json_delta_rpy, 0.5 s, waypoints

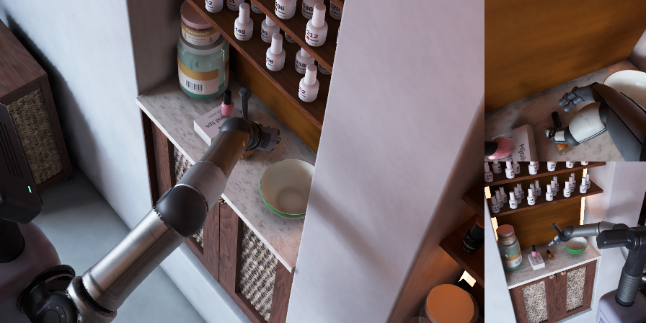R 674 35 98, 26 69 -67, 66 -63 -40, 39, tips 13 14 105, 20 65 105, 5 65 105, -8 34 55. Camera -75 -774 1587, 37 42 -83, 78 -63 3

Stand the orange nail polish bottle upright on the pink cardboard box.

{"arm": {"position": {"x": -36.5, "y": -19.0, "z": -14.7}, "rotation": {"roll": -22.7, "pitch": 2.3, "yaw": -18.4}, "thumb": {"thumb_x": 0.0, "thumb_y": -0.7, "thumb_z": 0.0}, "index": {"index_x": 0.0, "index_y": 0.1, "index_z": 0.0}, "middle": {"middle_x": 0.0, "middle_y": 0.1, "middle_z": 0.0}, "ring": {"ring_x": 0.0, "ring_y": 0.4, "ring_z": -0.5}}}
